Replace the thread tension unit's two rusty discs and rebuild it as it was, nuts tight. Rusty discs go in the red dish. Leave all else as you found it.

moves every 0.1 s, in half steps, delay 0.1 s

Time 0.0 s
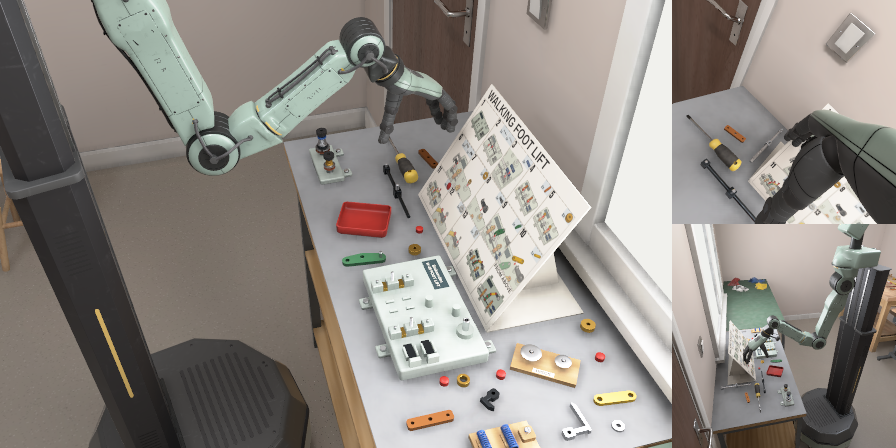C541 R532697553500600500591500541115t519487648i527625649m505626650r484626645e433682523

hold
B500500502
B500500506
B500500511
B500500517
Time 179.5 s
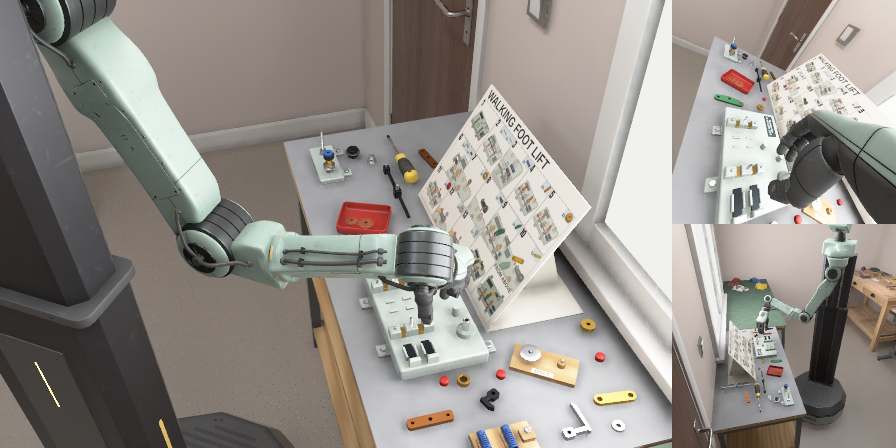C541 R536713441501600504545496589042t519526649i531587650m508586650r487549580e450673445

R608500478496520499500
R608498487498520499500
R605500490499522497500
R600504492499524497500
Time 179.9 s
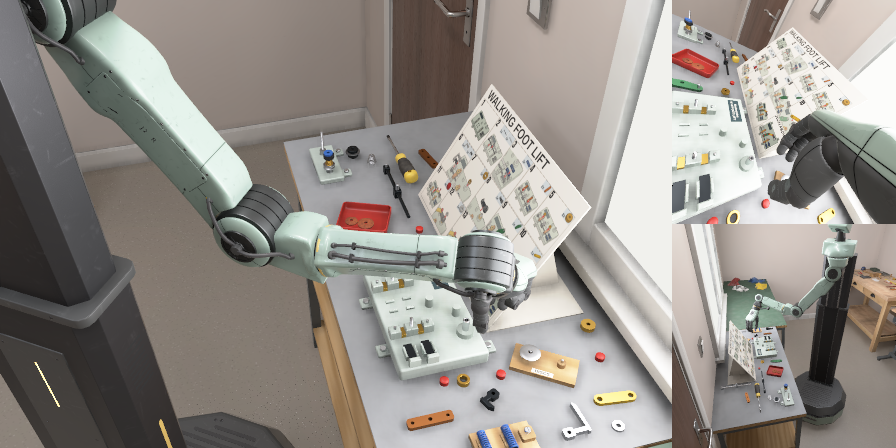C541 R559714437500600503558498581042t519526649i531587650m508586650r487549580e466663440

R579520495499520497500
R557536497
R535552499
R519562501
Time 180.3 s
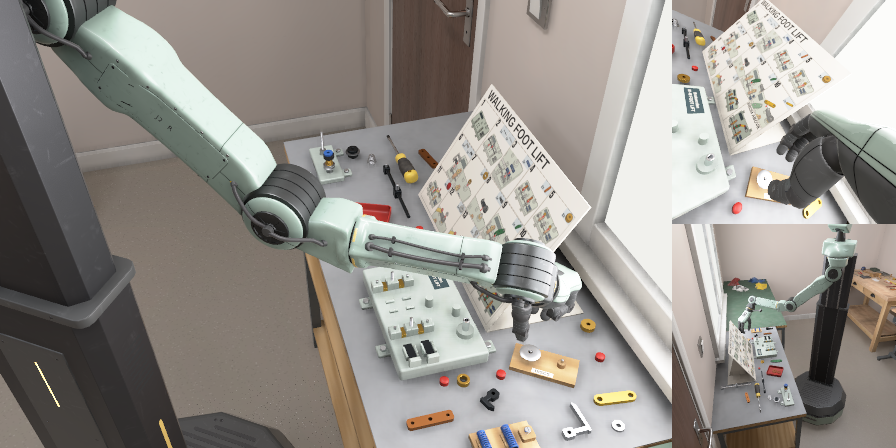C541 R572721435501600503565497576042t519526649i531587650m508586650r487549580e476653438

R506562502
R501550503
R501532503
R500516500
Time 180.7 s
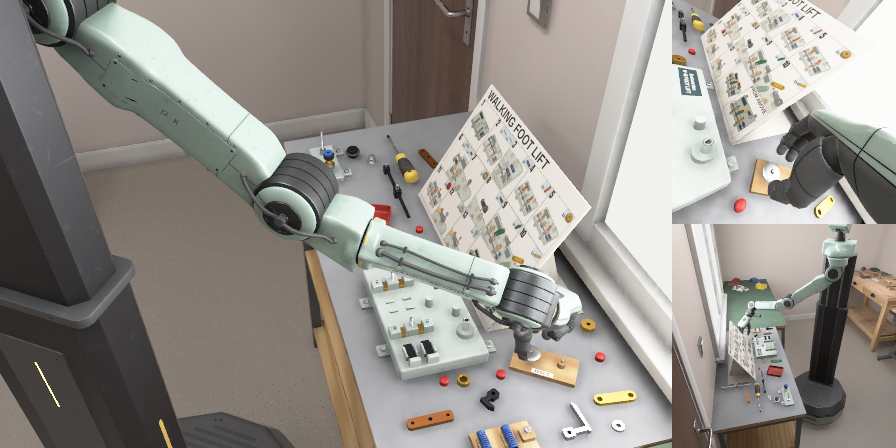C541 R573732435501600502565497576042t519526649i531587650m508586650r487549580e480649437

hold
R500500500
hold
hold
R500512504
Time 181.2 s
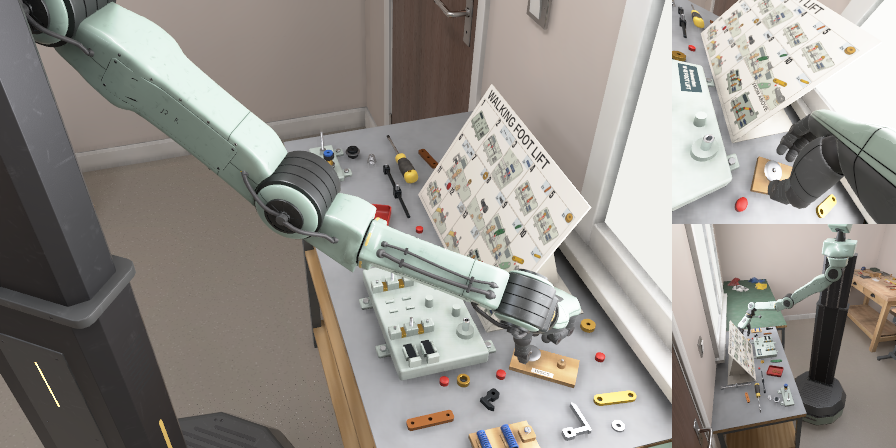C541 R573732435502600502565497576042t519526649i531587650m508586650r487549580e480649437

R500524506t500503500i500498500m500498500
R500528504i500499500m500499500
R499524502t501507499i499498500m500497500r500500498
R500514500t500501500i500498500m500499500r500499500
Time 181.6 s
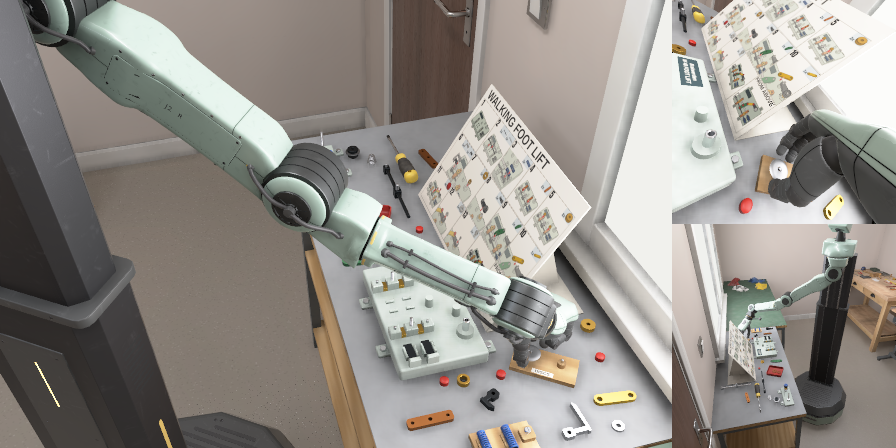C541 R573738436502600502565497576037t519529649i531586650m508585650r487549579e484644436

Ri500498500r500500501
Rr500500501
Rt500501500i500499500m500498500
Rt500504500i500495500m500495500
Rt500505500m500495500
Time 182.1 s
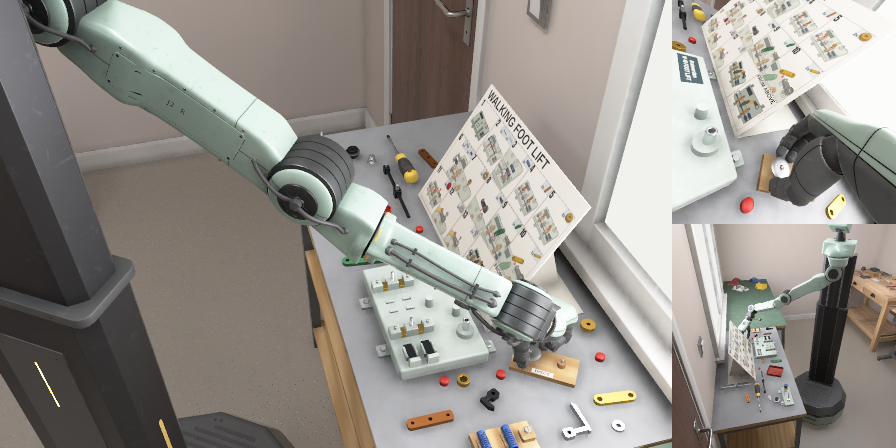C541 R573738436502600502565497576034t520530649i531583650m508583650r487548580e485642435

Ri500495500m500495500
Rt500502500i500499500m500499500
Rt500506498i499498499m500498498r500500498
Rr500500496
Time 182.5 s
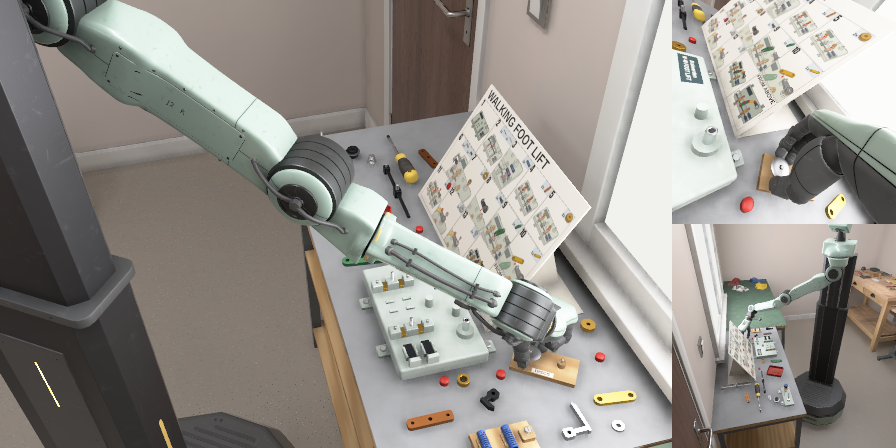C541 R573738436502600502565497576030t520531649i531580650m508580650r487548579e485642435

Rt500507498i499497499m500496499
Rr500500496
hold
Rr500501497
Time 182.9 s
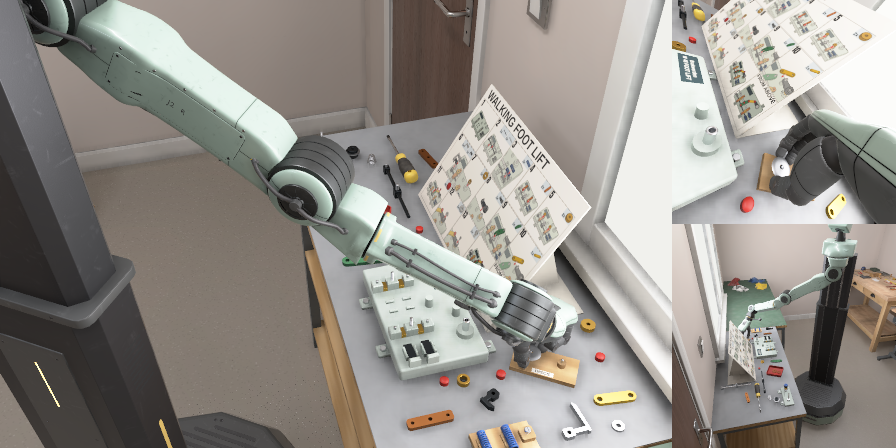C541 R573738436502600502565497576029t520532648i530580650m509579650r487548574e485642435

R499498502
R500484500
R500468500r500501498
R498454499
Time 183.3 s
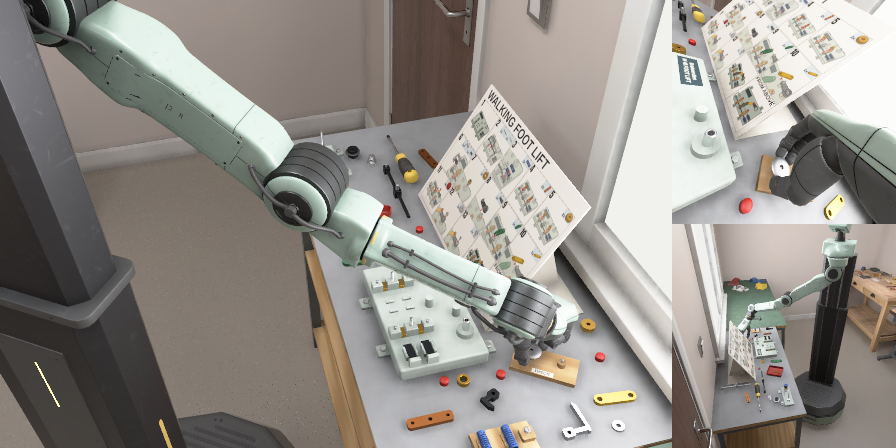C541 R573735436502600502565497576029t520532648i530580650m509579650r487550572e481647437

R497442501
R498434499
R497434501
R486440499
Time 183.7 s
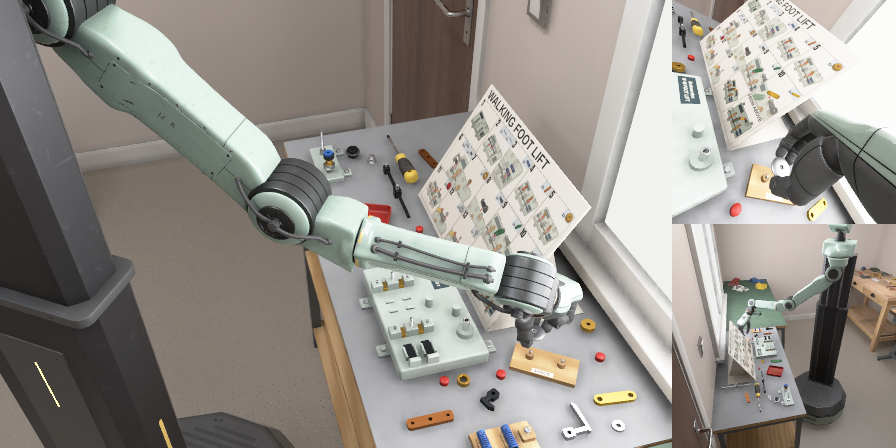C541 R573721436502600502565497576029t520532648i530580650m509579650r487550571e476654439

R465450497
R440466494500498500500
R419484492
R405498495
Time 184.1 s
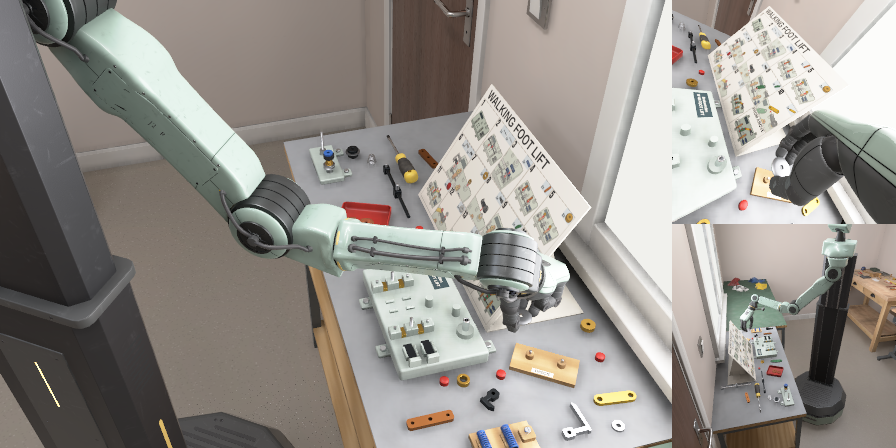C541 R561713435503600502565497576029t520532648i530580650m509579650r487550571e464664441

R400502508501498503500
R399504527501496503500
R410504559501494503500
R427502587499492502500
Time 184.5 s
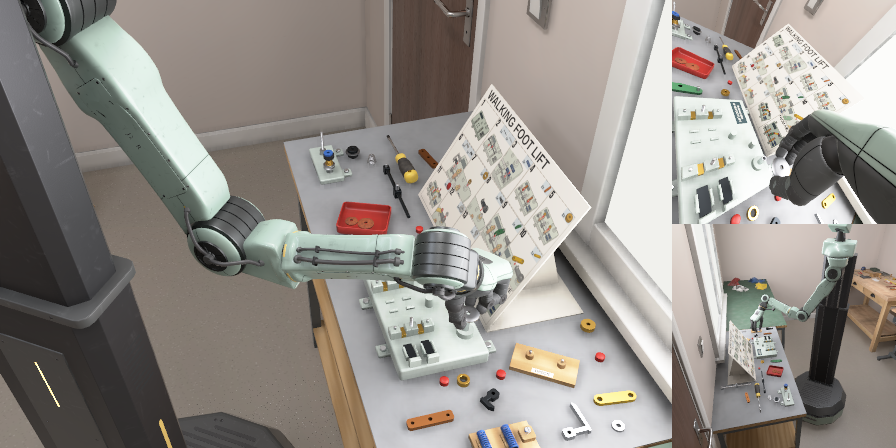C541 R540713441503600502563497578028t520532648i530580650m509579650r487550571e446676447

R446502603499492502500
R456504612501492503500
R460502613501492503500
R460500613502494501500
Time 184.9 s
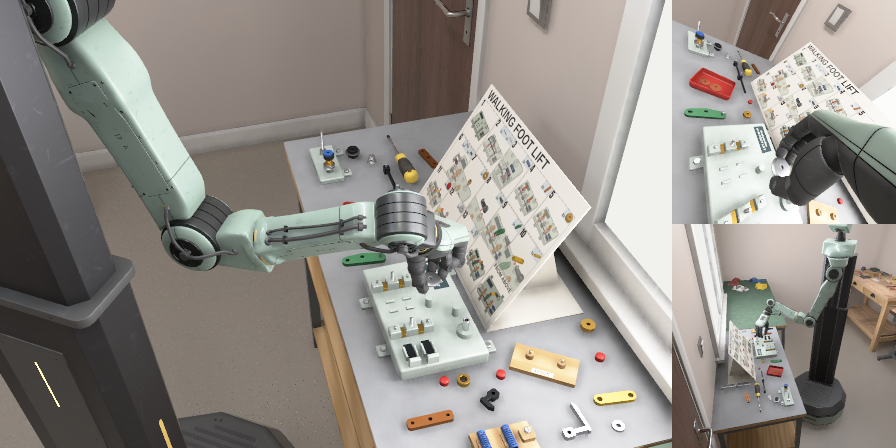C541 R529714465502600501558498581028t520532648i530580650m509579650r487550571e435681457

R460500611502494501500
R460502613502494501500
R460502613502494501500
R460502613502494501500
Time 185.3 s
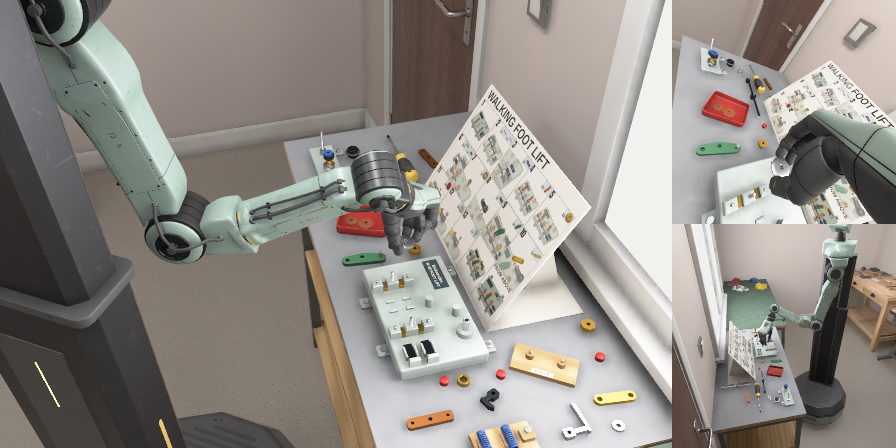C541 R520714490501600501555498583028t520532648i530580650m509579650r487550571e426683464

R460500611503494499500
R460500611503492499500
R460500611502492501500
R462500612502494501500
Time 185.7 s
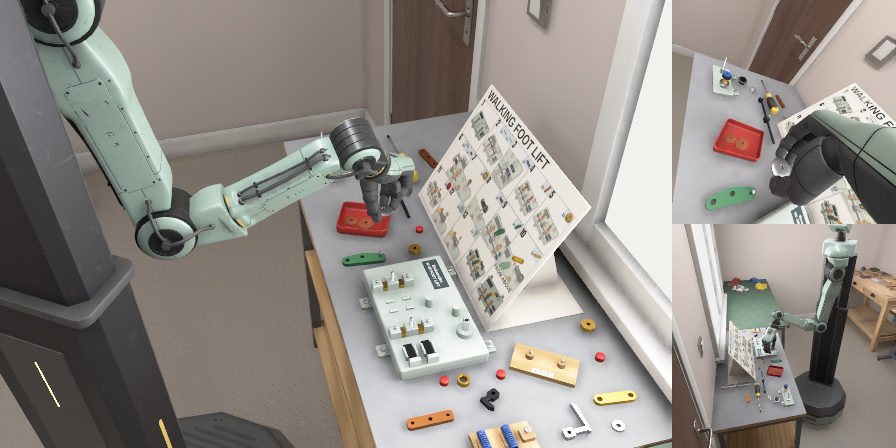C541 R512714514502600501551498586028t520532648i530580650m509579650r487550571e421684468

R460500613502494501500
R460500613503494499500
R462500612503494499500
R462500612502494501500
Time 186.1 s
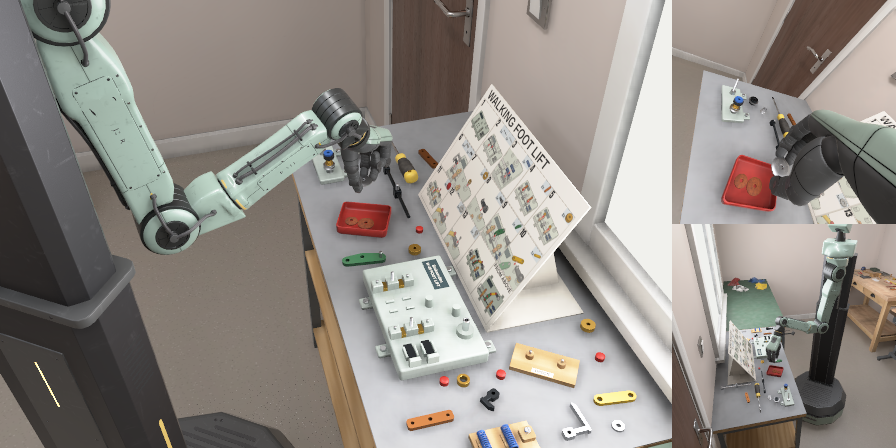C541 R503714539502600501547499588028t520532648i530580650m509579650r487550571e420684472

R461500614502494501500
R461500614504494500500
R461500614504492500500
R460500611502492501500
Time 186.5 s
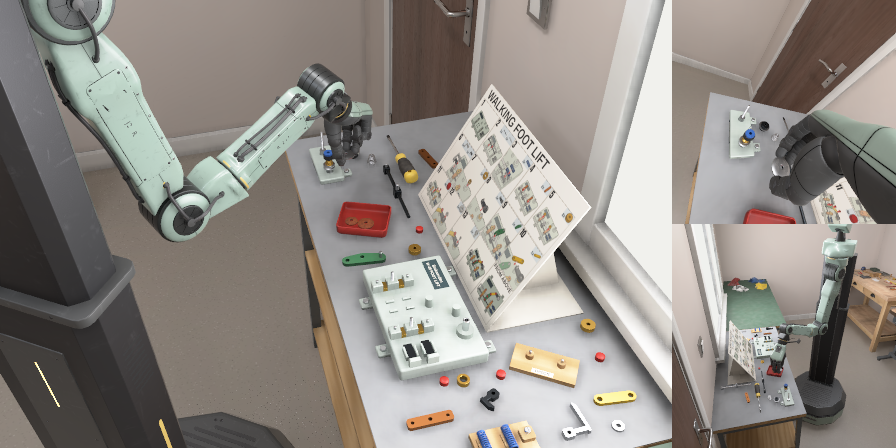C541 R494714564501600502542498591028t520532648i530580650m509579650r487550571e423683479

R462498612502494501500
R463500610502494501500
R467500599502494501500
R473506584503494499500
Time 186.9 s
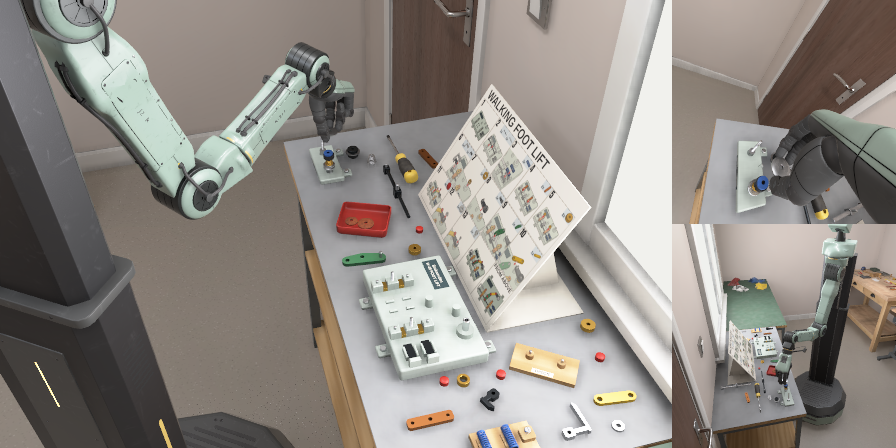C541 R486714587501600502538498592028t520532648i530580650m509579650r487550571e428680491

R478520567
R483534547
R493536528
R500532511
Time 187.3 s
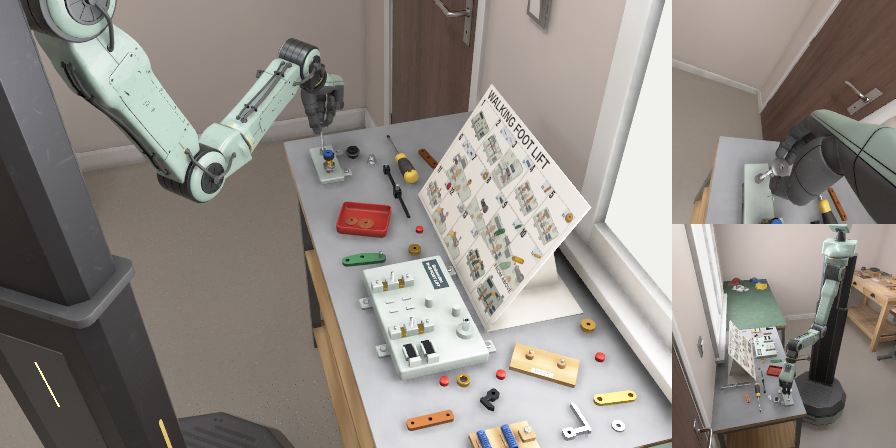C541 R482720598501600502537498593028t520532648i530580650m509579650r487550571e428678496

R502516501
hold
hold
hold
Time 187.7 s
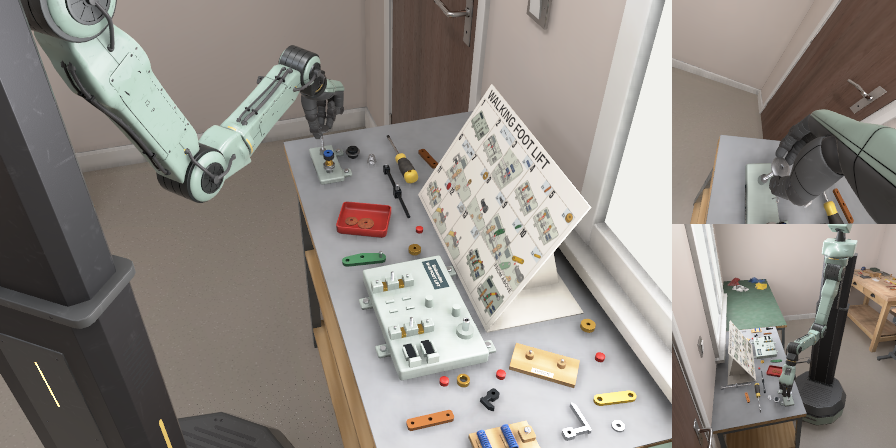C541 R482722598501600503537497593028t520532648i530580650m509579650r487550571e428678496

hold
R500504500
R498506499
R498508499
R498508499
